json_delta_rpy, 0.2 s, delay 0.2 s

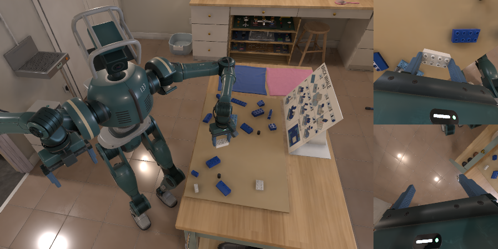R 339 -340 378, 0 0 -100, 0 100 0, 110. L 409 259 77, -1 0 -100, -43 -90 0, 63. Base. Camera 913 -365 1008, -54 45 -71, 68 74 -5

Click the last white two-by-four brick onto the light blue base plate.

{"left": {"position": {"x": -18.7, "y": 36.1, "z": -0.7}, "rotation": {"roll": -0.4, "pitch": -0.3, "yaw": -9.8}, "grip": 0.48}}
